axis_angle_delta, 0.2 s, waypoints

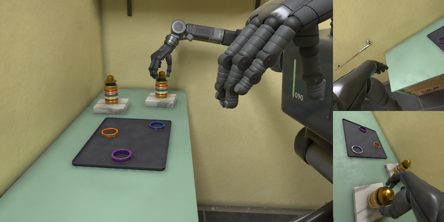R 423 -562 914, -1 0 -100, 86 52 -1, 56, tips 15 11 124, 24 82 126, 7 82 125, -10 40 65, -21 38 58. L 395 300 1093, 0 0 -100, -100 0 0, 96, tips 15 12 123, 21 -106 124, 4 -106 125, -13 -107 122, -28 -104 102. Base. Camera 562 578 1179, -13 -92 -36, -99 13 2

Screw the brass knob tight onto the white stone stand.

right position: 0.0 0.1 0.0; rotation: 0.00 0.00 1.00 28.9; gripper: 5.6; thumb: 0.0 0.0 0.0; index: 0.0 0.0 0.0; middle: 0.0 0.0 0.0; ring: 0.1 0.0 -0.1; little: 0.0 0.0 0.0
left position: 0.0 0.0 0.0; rotation: -0.94 0.33 -0.02 0.1
base: 0.0 0.1 0.0
